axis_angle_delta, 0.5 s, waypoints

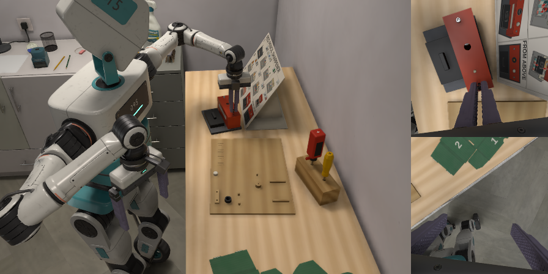R 330 -310 301, 0 0 -100, -36 -93 0, 128. L 351 449 108, 0 0 -100, 90 44 0, 8. Base. Camera 722 -875 1094, -27 72 -64, 94 34 -3

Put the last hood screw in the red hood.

left position: 0.1 -0.1 -1.1; rotation: -0.03 0.02 1.00 0.5; gripper: 0.7
base: 0.0 0.0 0.0
